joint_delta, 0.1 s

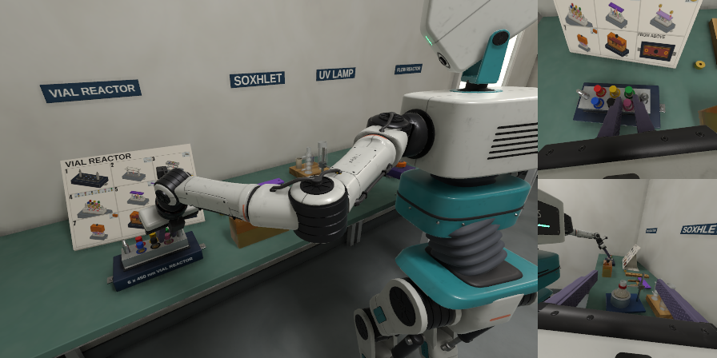R joints 34 38 -16 95 127 -80 117, 449 -102 1085, -8 99 -7, 100 8 2, 128. L joints 101 133 -100 83 -83 52 -24, 178 801 915, 53 31 -79, 50 -87 0, 24. Torso joints 351. Base. Camera -448 614 1331, 90 -17 -41, -20 -98 -5

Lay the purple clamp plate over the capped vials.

L499500503500500502500507
